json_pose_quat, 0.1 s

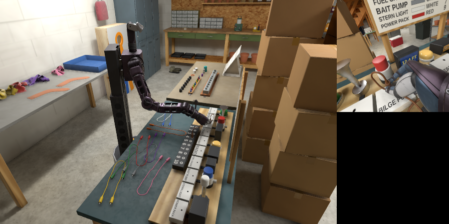R 567 -496 70, 69 40 -60, 43 -90 -11, 2, tips 13 29 104, 14 49 105, 6 38 53, -9 36 47, -18 35 43. Base. Camera 190 -1668 838, 7 86 -50, 100 -9 -2
{"arm": {"position": [0.567, -0.496, 0.070], "rotation": [0.146, -0.877, -0.172, -0.424], "gripper": 0.002, "thumb": [0.013, 0.029, 0.104], "index": [0.014, 0.049, 0.105], "middle": [0.006, 0.038, 0.053], "ring": [-0.009, 0.036, 0.047], "little": [-0.018, 0.035, 0.043]}, "base": [0.000, 0.000, 0.000]}

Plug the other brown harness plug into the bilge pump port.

{"arm": {"position": [0.565, -0.494, 0.062], "rotation": [0.147, -0.877, -0.172, -0.423], "gripper": 0.001, "thumb": [0.014, 0.051, 0.095], "index": [0.017, 0.026, 0.095], "little": [-0.018, 0.035, 0.042]}}
